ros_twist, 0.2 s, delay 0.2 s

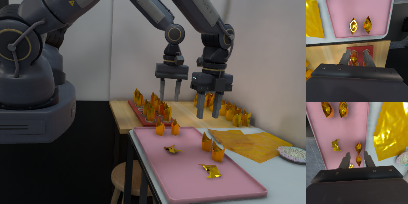R 559 -173 115, 0 0 -100, 100 9 0, 42. L 504 33 114, 0 1 -100, -99 16 0, 42. Base. Camera 201 -862 322, 26 94 -24, 97 -25 8

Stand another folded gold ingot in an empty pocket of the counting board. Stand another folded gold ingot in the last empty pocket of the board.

right_twist: {linear: {x: 0.012, y: -0.107, z: -0.054}, angular: {x: 0.00, y: 0.00, z: 0.00}}
right_gripper: {position: 0.042}
left_twist: {linear: {x: 0.016, y: -0.108, z: -0.054}, angular: {x: -0.03, y: 0.02, z: -0.07}}
left_gripper: {position: 0.042}
cmd_vel: {linear: {x: 0.000, y: 0.000}, angular: {z: 0.00}}
